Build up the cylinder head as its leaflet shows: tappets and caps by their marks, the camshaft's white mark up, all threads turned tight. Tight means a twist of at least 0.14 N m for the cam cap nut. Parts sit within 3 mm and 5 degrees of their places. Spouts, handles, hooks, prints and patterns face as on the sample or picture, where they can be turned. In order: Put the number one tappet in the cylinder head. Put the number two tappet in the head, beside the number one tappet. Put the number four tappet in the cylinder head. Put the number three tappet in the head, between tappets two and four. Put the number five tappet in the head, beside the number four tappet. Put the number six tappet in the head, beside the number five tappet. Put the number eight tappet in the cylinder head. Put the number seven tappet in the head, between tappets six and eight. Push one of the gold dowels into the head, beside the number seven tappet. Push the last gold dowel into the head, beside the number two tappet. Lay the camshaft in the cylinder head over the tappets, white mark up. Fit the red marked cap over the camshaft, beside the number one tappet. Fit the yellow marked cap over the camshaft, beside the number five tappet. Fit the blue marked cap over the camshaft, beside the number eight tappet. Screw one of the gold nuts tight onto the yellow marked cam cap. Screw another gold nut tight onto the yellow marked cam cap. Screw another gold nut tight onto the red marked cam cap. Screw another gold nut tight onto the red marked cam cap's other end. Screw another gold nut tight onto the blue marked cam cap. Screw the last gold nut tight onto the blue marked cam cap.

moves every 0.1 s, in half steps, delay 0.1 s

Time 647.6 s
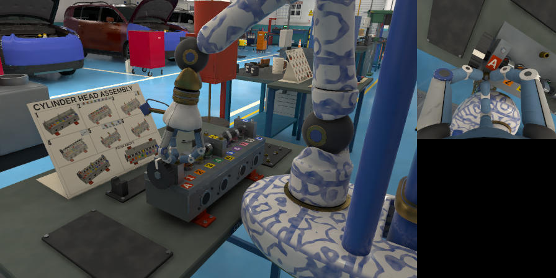C521 R482575419486599496551511585015t500484633i512508632m486506632e560469420

R500500500514392502500m499502501
R500500500515394504500
R500500502515394504500
R502500502516392502500m500501500
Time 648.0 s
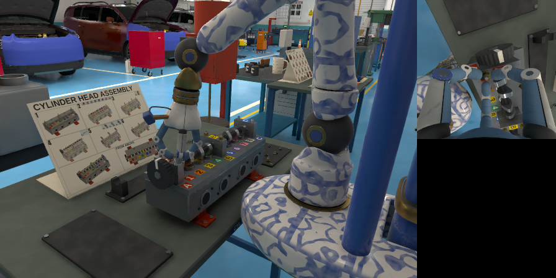C521 R482575419485599495476501597018t500483632i515509633m485508632e560469420

R500500500516392502500
R500500500514392502500
R500500500514392502500
R500500500515394504500
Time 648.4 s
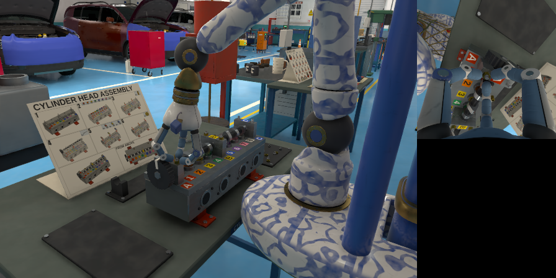C521 R482575419486599495414491551019t500483633i515509633m485508632e560469420

R500500500517394504500
R500498500516392502500
R500500500516392502500
R500500500514394502500
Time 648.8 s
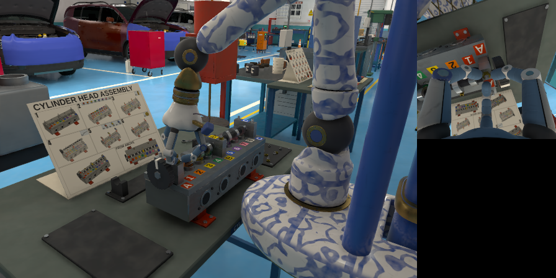C521 R482575419486599496405486474019t500483633i515509633m485508632e560469420

R500500500514394502500
R500500500514392502500
R500500500517394504500
R500498500517394504500
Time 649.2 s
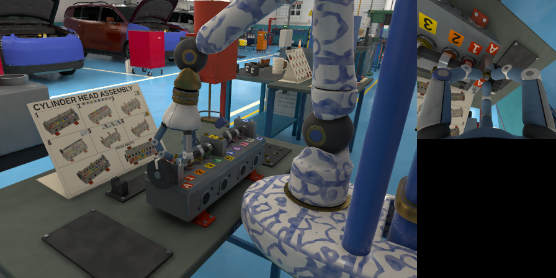C521 R482575419486599496452490413019t500483633i515509633m485508632e560469420

R500498500516394502500e501500508
R500500500514392502500
R500500502514392502500
R502500498514392502500
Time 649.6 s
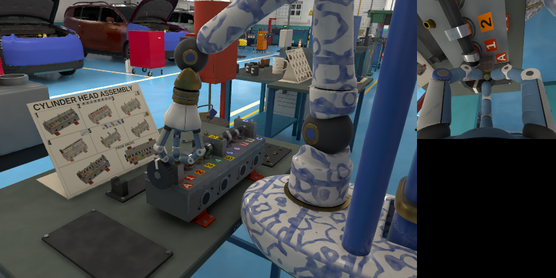C521 R482575419486599496528500404019t500483633i515509633m485508632e560469421

R500500500512416503500
R500502502506452501500i500499500
R500504500502478502500t500505500i496497500m504498500
R500504500
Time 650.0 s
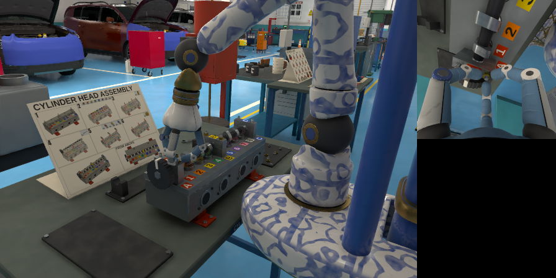C521 R482576419486599496571507430018t500483633i515508633m485508632e560469421

Rt500505500i496498500m504498500
Rt500504500i495498500m504497500
Rt500499500i496498500m500499500
R500502500t500501499i498499498m503498498
R500502500t500503497i496497496m505497496
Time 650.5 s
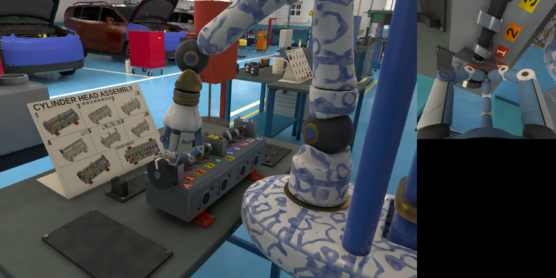C521 R482576419485599496573508432009t500488633i510506634m489506633e560469421

Ri496498496
R500500500500510500500
R500500500498524498500
R500500500494546499500
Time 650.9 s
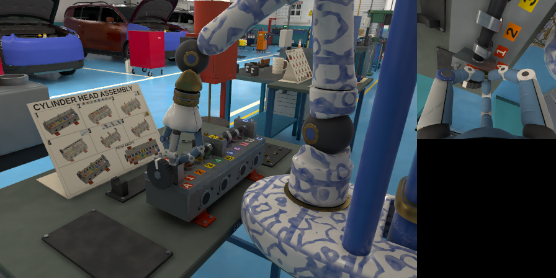C521 R482576419485599496571508430008t500488632i510506632m489506632e560469421

R500500502490568497500
R500500500488584497500
R500500500488590497500
R500500500488588497500t500503499i494496496m505497496
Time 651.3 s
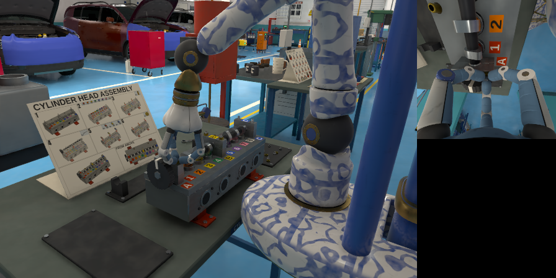C521 R482576419486599496533501405009t500488632i511506632m490506632e560469421

R500500500488582497500t500504498i493496495m506496495
R500500502490572499500i492496494m507496495
R500502500492564499500t500505497m507495494
R500500500492558499500i490495493m508494494
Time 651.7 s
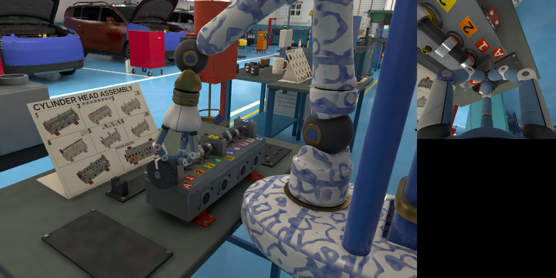C521 R482576419486599496474493404009t500488632i511506633m490507632e560469421

R500500500492556499500t500506497i489495492m509493493
R500502500492556499500i488495491
R500502500490556499500t500507496i487496491m509491492
R500502500492548499500t500508495i485496490m510490491
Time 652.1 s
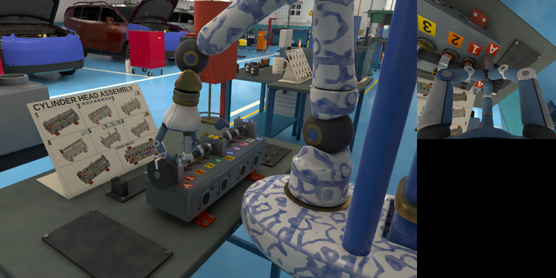C521 R482576419486599497437488423010t500488632i512504633m490508633e560469421

R500502500496532498500i484496489m510489490
R500500500498522498500t500509494m511488489
R500500502496520498500t500510494i483496488m511487489
R500502502496520500500m512487488
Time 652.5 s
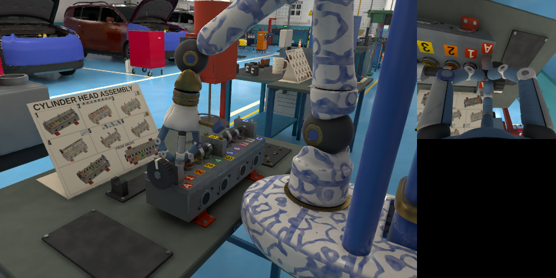C521 R482576419486599496419487443010t500488632i512504633m491509633e560469421

R500502500498518500500t500510493i482496486m512486487
R500500500496526498500t500511493i481496486
R500500500494542499500i480496486m513485486
R500502500492552499500t500511492i480496485m514485485
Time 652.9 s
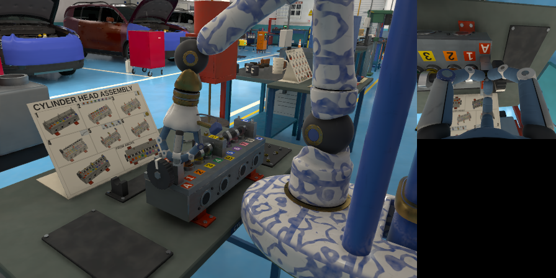C521 R482576419486599496410486458009t500488632i512504632m491508632e560469421

R500502502492556499500t500512492i480495485
R500502502492558499500t500512491i480494484m515485484
R500502502492556499500t500513491
R500500500500500500500t500513490i479494482m516484483
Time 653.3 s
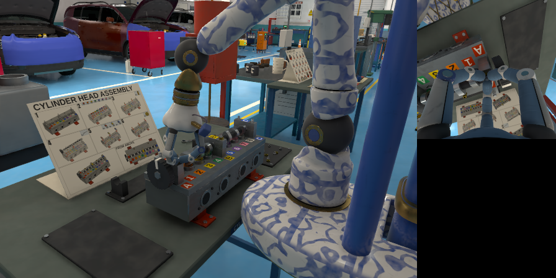C521 R482576419486599496401486497008t500488632i511504632m490507632e560469421

hold
Rt500514489i478493481m517484481
R500500502
Rt500515488i477492480m519484480
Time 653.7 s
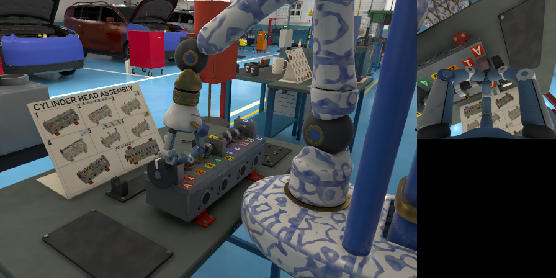C521 R482576419486599496401486497008t500488632i510505632m490507632e560469420

hold
R500500502498506500500t500516487i476492478m520483478
R500502504498516500500
R500502504496522500500t500517487i475491477m521483477
R500502504496524500500
